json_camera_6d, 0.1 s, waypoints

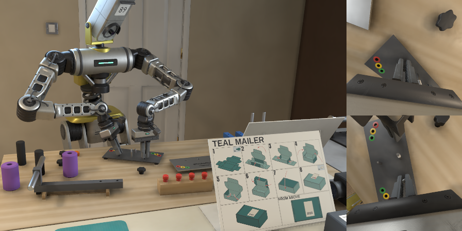R -242 159 1667, 37 91 20, -16 28 -95, 8. L -124 173 1650, -3 96 29, -90 10 -43, 8. Base. Camera 670, 4 -96 -28
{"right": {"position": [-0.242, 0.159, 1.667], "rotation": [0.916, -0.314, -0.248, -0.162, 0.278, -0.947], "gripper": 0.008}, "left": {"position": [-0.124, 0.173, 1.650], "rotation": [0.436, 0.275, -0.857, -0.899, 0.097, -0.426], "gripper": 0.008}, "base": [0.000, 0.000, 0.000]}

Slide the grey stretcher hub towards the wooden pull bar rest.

{"right": {"position": [-0.242, 0.168, 1.639], "rotation": [0.921, -0.323, -0.217, -0.126, 0.281, -0.952], "gripper": 0.000}, "left": {"position": [-0.119, 0.177, 1.636], "rotation": [0.535, 0.260, -0.804, -0.844, 0.138, -0.518], "gripper": 0.000}, "base": [0.000, 0.000, 0.000]}
